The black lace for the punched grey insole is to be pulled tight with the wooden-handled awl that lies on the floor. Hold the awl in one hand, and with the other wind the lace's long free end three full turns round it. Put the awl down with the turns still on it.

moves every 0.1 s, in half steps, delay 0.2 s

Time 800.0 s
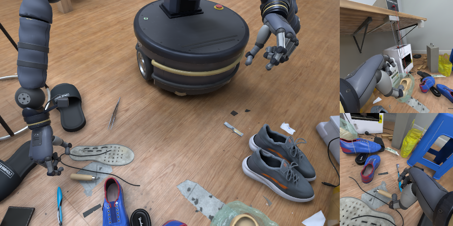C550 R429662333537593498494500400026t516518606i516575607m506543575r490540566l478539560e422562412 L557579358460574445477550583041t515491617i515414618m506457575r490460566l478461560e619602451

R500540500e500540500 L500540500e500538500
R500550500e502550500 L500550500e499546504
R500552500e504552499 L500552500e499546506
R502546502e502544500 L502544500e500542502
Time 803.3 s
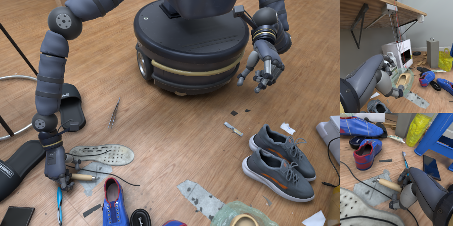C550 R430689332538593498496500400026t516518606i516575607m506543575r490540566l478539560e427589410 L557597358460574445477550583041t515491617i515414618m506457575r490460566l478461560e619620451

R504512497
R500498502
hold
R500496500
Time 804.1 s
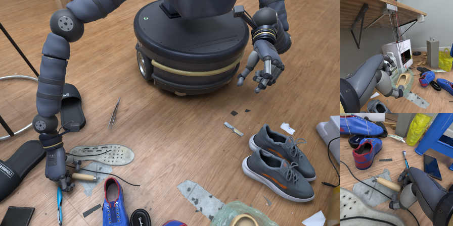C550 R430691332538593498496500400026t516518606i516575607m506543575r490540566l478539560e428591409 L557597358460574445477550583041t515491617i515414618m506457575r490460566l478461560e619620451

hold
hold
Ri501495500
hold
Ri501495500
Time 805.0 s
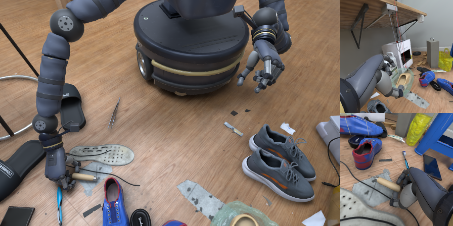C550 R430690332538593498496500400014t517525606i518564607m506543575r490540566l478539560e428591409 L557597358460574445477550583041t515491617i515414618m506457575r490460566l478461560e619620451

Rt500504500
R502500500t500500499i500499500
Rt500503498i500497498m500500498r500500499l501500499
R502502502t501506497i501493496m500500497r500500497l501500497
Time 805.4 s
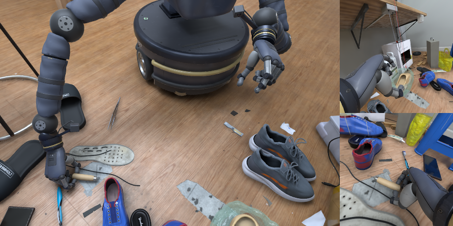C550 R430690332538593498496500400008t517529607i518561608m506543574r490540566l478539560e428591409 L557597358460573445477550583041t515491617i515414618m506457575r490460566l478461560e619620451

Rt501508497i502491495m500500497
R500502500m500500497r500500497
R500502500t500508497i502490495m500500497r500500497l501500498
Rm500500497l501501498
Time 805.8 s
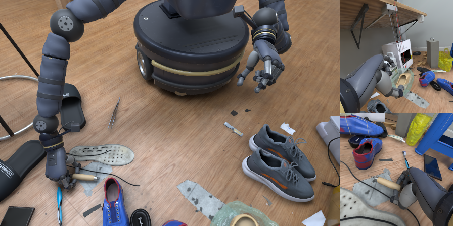C550 R430691332538593498496500400006t518531606i518560607m506543572r490540563l479539557e428591410 L557597358460573445477550583041t515491617i515414618m506457575r490460566l478461560e619620451

Rm500500497r500500497l501501498
Ri501490496m500500497r500500497l500500498
hold
R500500500m500500497r500501497l500500498
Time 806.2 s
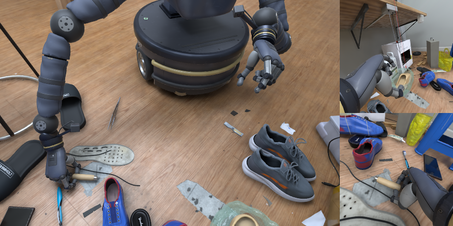C550 R430691332538593498496500400006t518531606i519561607m506544568r490540560l479540555e428591410 L557597358460573445477550583041t515491617i515414618m506457575r490460566l478461560e619620451

hold
R500500500
Ri502489495m500501498r500501499l500501499
hold
hold
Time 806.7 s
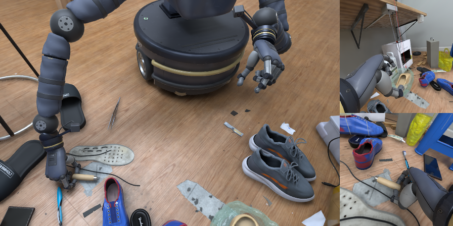C550 R430691332538593498496500400006t518532606i518561608m506544565r490540557l479540552e428591410 L557597358460573445477550583041t515491617i515414618m506457575r490460566l478461560e619620451

R500490500t500506497r499501499l500501499
R500478500
R500462500
R504450499
R524434497500502498500
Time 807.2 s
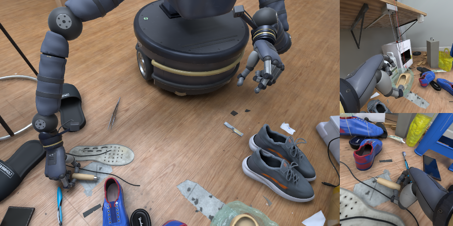C550 R430689332537593498496500400006t518532606i518561608m506545563r490542556l478542551e427589410 L557597358460574445477550583041t515491617i515414618m506457575r490460566l478461560e619620451

R551424500497502496500
R571426500495502495500
R582432500493504493500
R590438501493504493500
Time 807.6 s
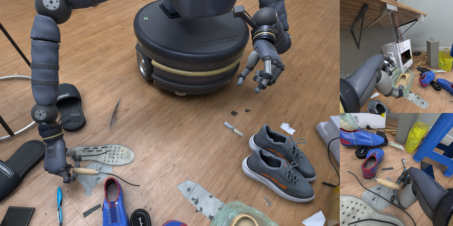C550 R436675332538592497495499400006t518532606i518561608m506545563r490542556l478542551e420576413 L557597358460573445477550583041t515491617i515414618m506457575r490460566l478461560e619620451

R592442502495504493500
R596444502493502493500
R594446502491502494500
R595446504487500494500
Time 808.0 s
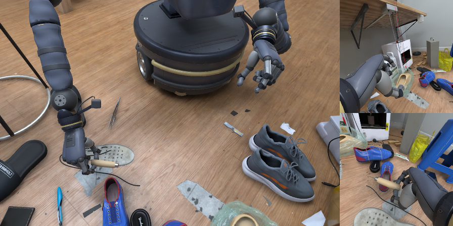C550 R455662332542590491491494401006t518532606i518561608m506545563r490542556l478542551e417567417 L557597358460573445477550583041t515491617i515414618m506457575r490460566l478461560e619620451

R595446506483498495500
R595446508481496496500
R594446510479494498500
R594446512477492498500
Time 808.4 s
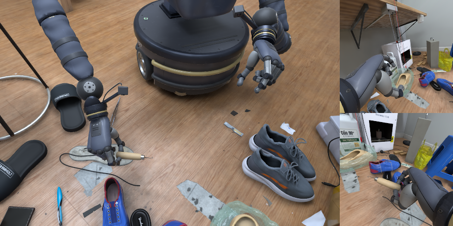C550 R475650333545587482491485402006t518532606i518561608m506545563r490542556l478542551e416566417 L557597358460573445477550583041t515491617i515414618m506457575r490460566l478461560e619620451

R594446514473490499500
R595448518471488499500e510532490
R593448518470486502500
R592450521468486502500
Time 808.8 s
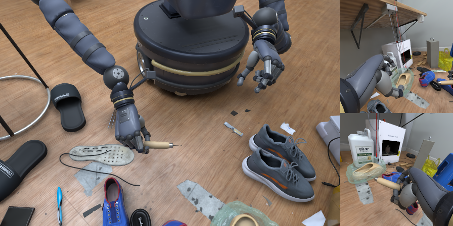C550 R495638335547583470496468405006t518532606i518561608m506545563r490542556l478542551e417569416 L557597358460573445477550583041t515491617i515414618m506457575r490460566l478461560e619620451

R593446518466486503500
R594448520466484503500
R593448518466484503500i502489493r500501500
R589452517468486502500
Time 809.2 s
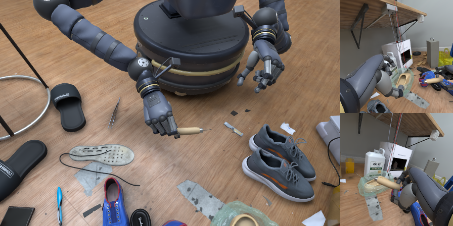C550 R516626339550575456506447416006t518532606i518561608m506545563r490542556l478542551e421578412 L557597358460573445477550583041t515491617i515414618m506457575r490460566l478461560e619620451

R581456519470488502500 L500500500
R562466514476490501500e531532480 L500504500
R540476508484492501500 L498510502
R521488504
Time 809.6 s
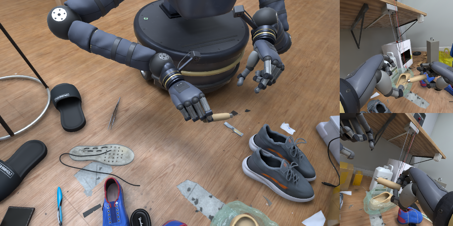C550 R535616343554564445515429432006t518532606i518561608m506545563r490543556l478542551e429589408 L557597358460574445477550583041t515491617i515414618m506457575r490460566l478461560e619620451

hold
R500500500500500498500
hold
hold
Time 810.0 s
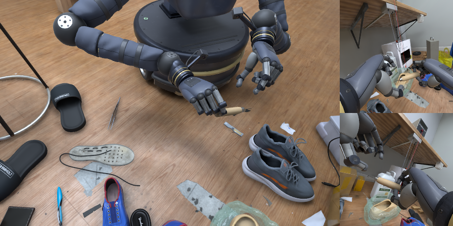C550 R540612344555560442518424438006t518532606i518561608m506545563r490543556l478542551e432591405 L557598358460573445477550583041t515491617i515414618m506457575r490460566l478461560e619621452

L496512491t500498497i500505494
L492524479500502498500t500495492i500505492
L485540466501502494500i500505492
L480548459500500492500t501496493i501504495
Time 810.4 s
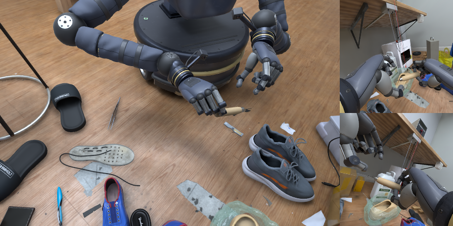C550 R540612344556560442517424438006t518532606i518561608m506545563r490543556l478542551e432591406 L557599358460573445477550583040t515491617i515416617m506457575r490460566l478461560e619621452

L479546463502498491500t501496496i501505497
L482536473502496491500t501496497i501505498
L486526480500496492500t501495499i500504500
L489520486501496494500t501495499i500505500
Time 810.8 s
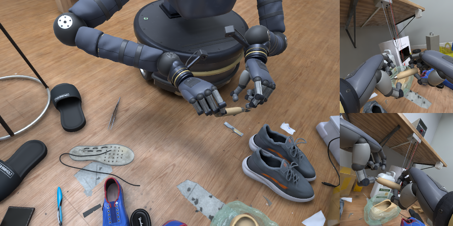C550 R540612344555560442517424438006t518532606i518561608m506545563r490543556l478542551e432591406 L553609350464576446480550584030t515485608i516423608m506457575r490460566l478461560e614621450

L495510493t501495500i501505501
Li501505500
Li500505500
Lt500499500i500505500
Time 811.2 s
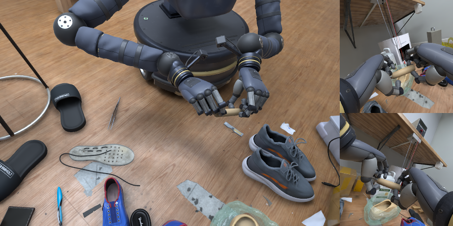C550 R540612344555560442517424438006t517532606i518561608m506545563r490543556l478542551e432591406 L551613347469578446480550584021t517479606i517429608m506457575r490460566l478461560e611621449

Lt500497500i500505500
Lt501496500i501505500
Lt501496500i501505500
Lt501496500i501505500
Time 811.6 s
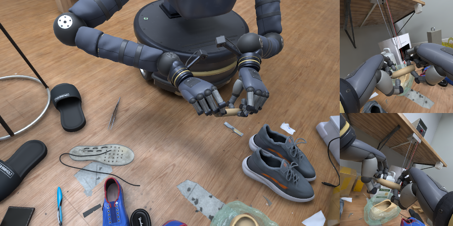C550 R540612344555560442517424438006t517532606i518561608m506545563r490543556l478542551e432591406 L551613347469578446480550584016t517476607i517434608m506457574r490460566l478461560e611621449

Lt500496500i500505500
Lt500496500i500501500
Lt500501499i500501499
Lt500497498i501505497m500500498r500500499l501500499
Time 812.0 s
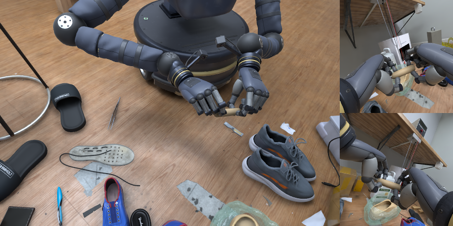C550 R540612344555560442517424438006t517532606i518561608m506545563r490543556l478542551e432591406 L551613347469578446480550584009t518472607i518439608m506457574r490460566l478461560e611621449

Lt501493496i502510495m500500497r500500497l501500497
Lt501490496i502511495m500500497
Li502510495m500500497r500500497
Lt501490496i502512494m500500497r500500497l501500498
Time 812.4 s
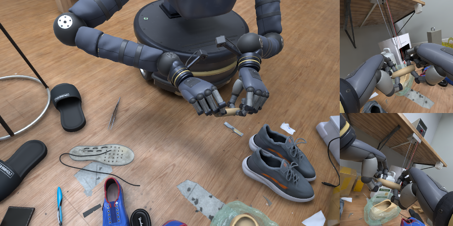C550 R540612344555560442517424438006t517532606i518561608m506545563r490543556l478542551e432591406 L551613347469578446480550584006t518470606i518441608m506457573r490460565l479461559e611621449

Rt501504498i502491496 L500500500m500500497l501499498
Rt500502500i500497499 Lt500491495m500500497r500500497l500500498
Rt500499500i500501500 Lm500500497r500500497l500500498
Rt500498500i500502500
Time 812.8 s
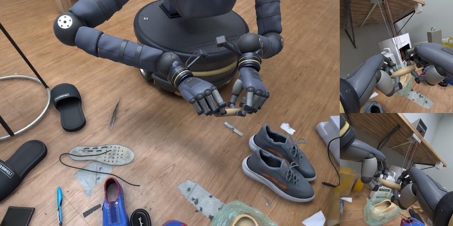C550 R540612344555560442517424438006t517531606i518561608m506545563r490543556l478542551e432591406 L551613347469578446480550584006t518469607i519440608m506457569r490460561l479461555e611621449

Rt500496500i500503499 Lm500500497r500499497l500499498
Rt500496500i500504500
Rt500495501i499505500m500499505r500500503l500498504
Rt500498499i499503500m500500506r500499504l500499503 Lt501491495m500499498r500499499l500499499
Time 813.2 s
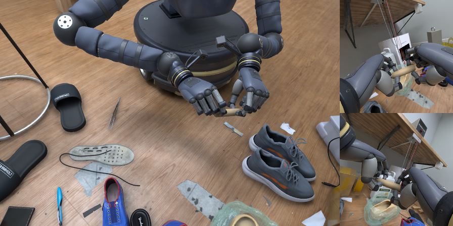C550 R540612344556560442517424438010t517529607i518563608m506545563r490543556l478542551e432591406 L551613347469578446480550584005t518469607i519440609m506457566r490460558l479460553e611621449

R498500500t500500499m500501507r500498507l501498506
R489500498m500500506r500499504l501500503
R479500496t500501500m500499505r500501503l500500503 Lm500499499r499499499l500499499
R466502492500500502500r500500502l500500502
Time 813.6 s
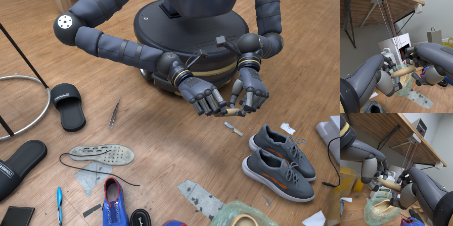C550 R540612344556560442517424438016t517525606i517568608m506544569r490541560l478540555e432591406 L551613347469578446480550584006t518469607i519440609m506456563r490459557l478459552e611621449

R455508488503502504500m500500502r500500502
R440524483508506511500
R426542478516510517500r500500501l501500501
R422556477519514523500r500499501 L498504502503502506500
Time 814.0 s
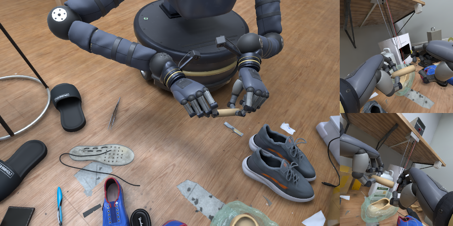C550 R533613342554561442518424437014t517526606i517568608m506543574r490541564l478540558e427587408 L551613347469578446480550584006t518469607i519440609m506455562r490458556l478458551e611621449

R424564476521514524500 L494508503508504511500
R426566474521514524500r500499501l500499501 L489512506512506518500
R426564476521516526500 L487514507514508522500e506500501
R426566476523516526500 L485520509517508523500e509500502
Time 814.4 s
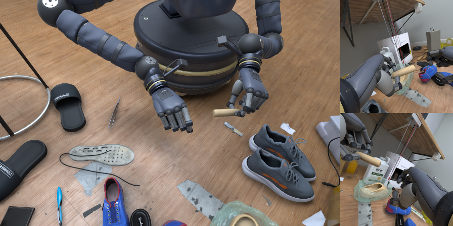C550 R517625337539575447523436426014t517526606i517568608m506544574r490541565l479540559e422579411 L551614347465578448479547586006t518469607i519440609m506455562r490458556l478458551e611621449

R428566473523516526500 L485518509517510525500
R428568475521514526500 L485520509517510525500
R430570475521514526500 L487520509517508525500
R434576476523514526500 L485520509517508525500
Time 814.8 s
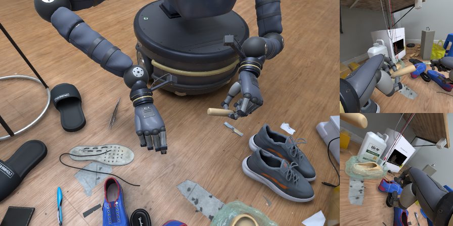C550 R500640332518589458524454414014t517526606i517568608m506544574r490540566l478539560e421577412 L547618349449576460478533592006t518469607i519440609m506455562r490458556l478458551e612622450

R443582479525512524500e522516475 L485520509517510525500
R456590484526508519500e527524472 L485520507517510525500
R471594487527504515500 L485520507517510525500
R489598494527500511500 L485520509515508526500
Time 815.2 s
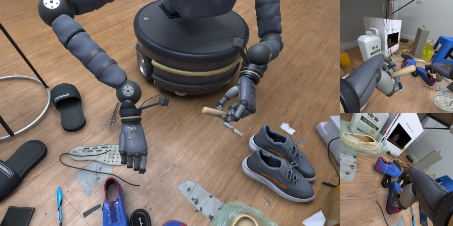C550 R485657327497596473522474406014t517526606i517568608m506544574r490540566l478539560e424580408 L543622352433569473479517596006t518469607i519440609m506455562r490458556l478458551e612622451

R501588496524498506500 L485520509515508524500
R506568497517498503500 L483520509517510523500
R504546499511498502500 L485518507517510523500
R502522500 L489514506512506520500
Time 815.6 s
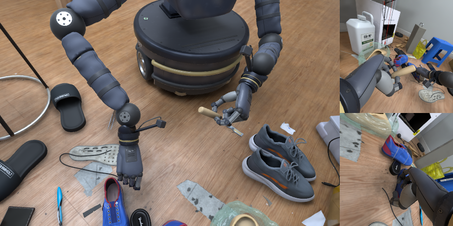C550 R481675326489599490523493403014t517526606i517568608m506544574r490540566l478539560e433588402 L540625354421559484483504598006t518469607i519440609m506455562r490458556l478458551e612624452

R500506500 L493510505509504513500
L496504503
L498502500500502502500
hold
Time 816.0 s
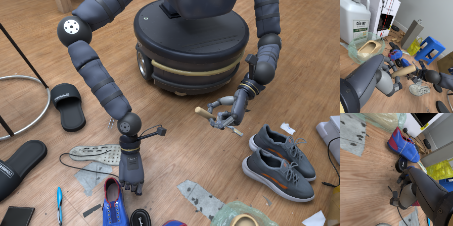C550 R482684326488599497524500403014t517526606i517568608m506544574r490540566l478539560e436591401 L536629356412546495489490599006t518469607i519440609m506455562r490458556l478458551e611624452

hold
R500506500t500504500i500496500
R500514500502502500500t500503499i500498499
R500518498t500503500i500497500
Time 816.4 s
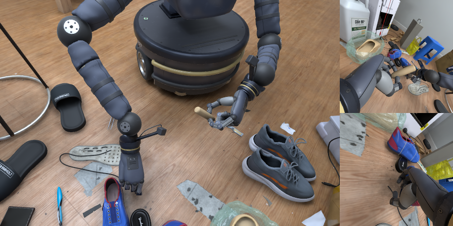C550 R482684326488599497524500403014t517526606i517568608m506544574r490540566l478539560e436591401 L536629356411546496490490599006t518469607i519440609m506455562r490458556l478458551e611624452

R500516498t500501499i500498499
R502512500t501504498i501494498m500500497r500500498l501501498
R500508500t500499500i500499500m500500501r500501500l501500500
R500504498t500502499i500496499m500500499r500500499l500500499
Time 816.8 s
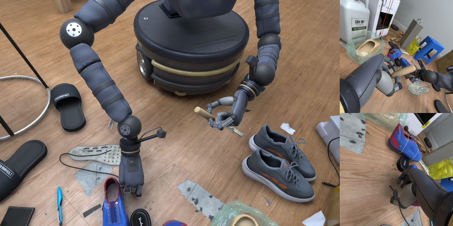C550 R482687326488599498523501403010t517529606i518565608m506544574r490540566l478539560e437593400 L536629356411546496490490599006t518469607i519440609m506455562r490458556l478458551e611624452

R500502498500502500500t500499501i500502501m500500502r500500501l500500501
Rt500501500i500498500m500501500
Rt500499501i500502501m500500501
hold
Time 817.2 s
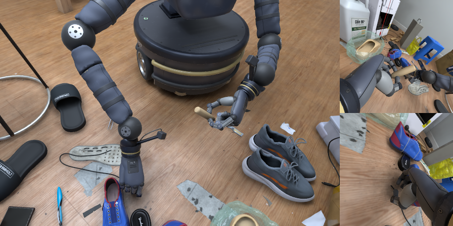C550 R482688326488599498522501403006t517531605i518562607m506543573r490540565l479539559e438594400 L536629356411546496490490599006t518469607i519440609m506455562r490458556l478458551e611624452

R500502500 Lt502491495r500499500
R500506500
R500508500
R500508500
R500508502
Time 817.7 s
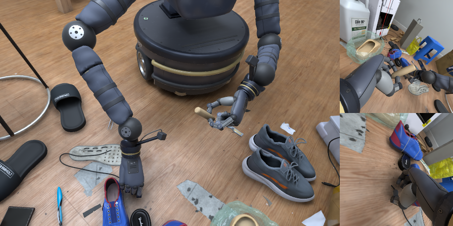C550 R482689326488599498522501402008t517530606i518564608m506543574r490540566l479539560e438594400 L536629356411546496490490599006t519469607i519440609m506455562r490457556l478458551e611624452

R500508502498498500500
R500508500
R500508500
R500508500
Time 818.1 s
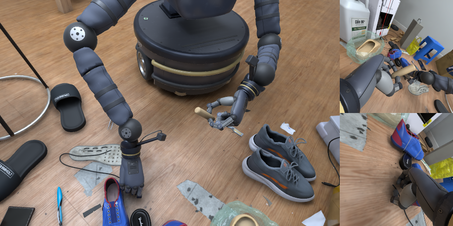C550 R482691326488599497523500403008t517530606i518564608m506543574r490540566l479539560e439595400 L536629356411546496490490599006t519469607i519440609m506455562r490457556l478458551e611624452

R500510500
R500500500i499501501
Ri499501502
Ri499501502
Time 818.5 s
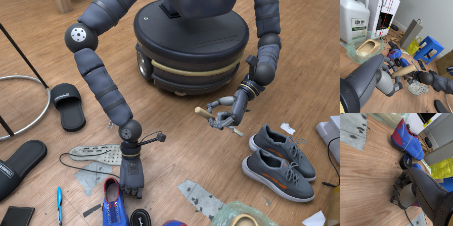C550 R482692326488599497523499403008t517530606i518562606m506543574r490540566l479539560e440596400 L536629356411546496490490599006t519469607i519440609m506455562r490457556l478458551e611624452

hold
Ri499502501
hold
Ri499503501
R498502502i499503502
R498504502
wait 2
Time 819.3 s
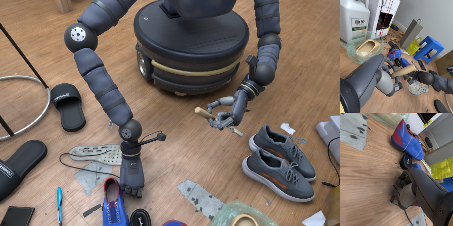C550 R482691326488599497523500403008t517530606i518563607m506543574r490540566l479539560e439596401 L536629356411546496490490599006t519469607i519440609m506455562r490457556l478458551e611624452

R500504500t500505500i500496501
hold
R500502500i500495500
Ri501495500
R499502504t500501500i501495500
Rt500501500i501495500
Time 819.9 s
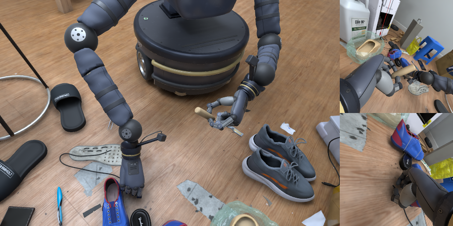C550 R482691325488599497523499403002t517535606i518560608m506543574r490540566l479539560e439596400 L536629356411546496490490599006t519469607i519440609m506455562r490457556l478458551e611624452

Rt500502500i500495500
R500502500t500503500i500495500
Rt500503500i500496500
Rt500503500
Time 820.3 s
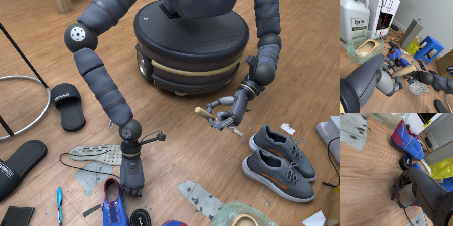C550 R482691326488599497523500403000t517536606i519555608m506543574r490540566l479539560e439596401 L536629356411546496490490599006t519469607i519440609m506455562r490457556l478458551e611624452

Rt500504500i501495499
Rt500504500
Rt500504500i501495499
Rt500501499i500498499
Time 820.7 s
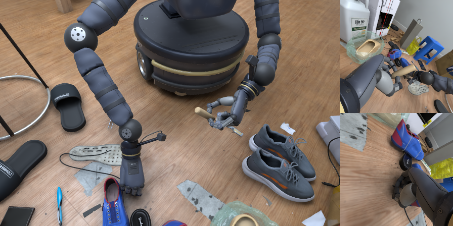C550 R482691326488599497523500403000t517539606i519553608m506543574r490540566l479539560e439596400 L536629356411546496490490599006t519469607i519440609m506455562r490457556l478458551e611624452

R500502502t501504497i501495497m500500499r500500499l500500499
Rt501507496i501492495m500500497r500500497l500500497
Rt501509495i502491494l501500497
Rm500500497r500500497
Rm500500497r500500497l501501498
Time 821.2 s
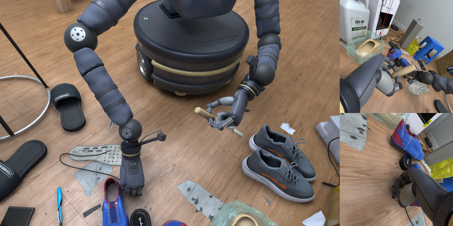C550 R482691326488599497523500403000t517540607i519552609m506543572r490540564l479539558e439596401 L536629356411546496490490599006t519469607i519440609m506455562r490457556l478458551e611624452

Rm500500497l501500498
Rm500500497r500500497l500500498
Rm500500497r500500497l500500498 L500504500500500498500
Rm500500497l500500498 L500518502500500492500
Rm500500497r500501497l500501498 L503536504499500486500
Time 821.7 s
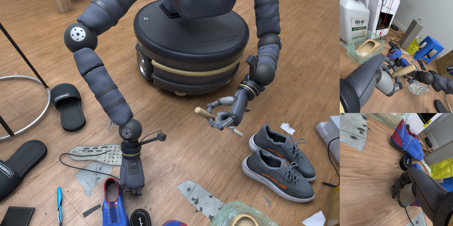C550 R482691326488599497523500403000t517540607i519552609m506544568r490540560l479539555e439596400 L536629356411546496490490599006t519469607i519440609m506455562r490457556l478458551e611624452

Rm500500497l500501498 L503562506499500476500
Rm500501498 L504582509500498467500
Rm500501498r499501499l500501499 L502592510499498464500
Rm500501499 L502596510499498464500
